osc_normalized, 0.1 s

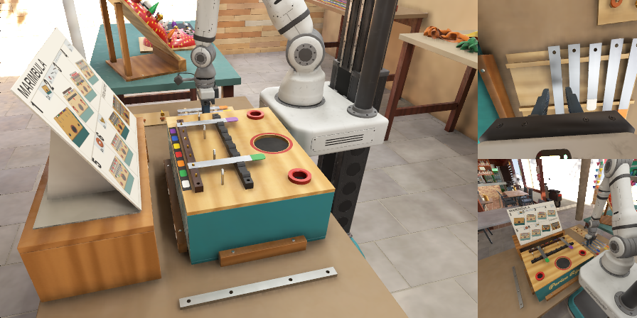R 347 -141 57, 0 0 -100, -7 -100 0, 32. Base. Camera 593 983 609, -26 -80 -53, -95 31 1

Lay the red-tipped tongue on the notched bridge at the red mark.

[0.000, 0.000, 0.000, 0.000, 0.000, 0.000, 0.42, 0.000, 0.000, 0.000]
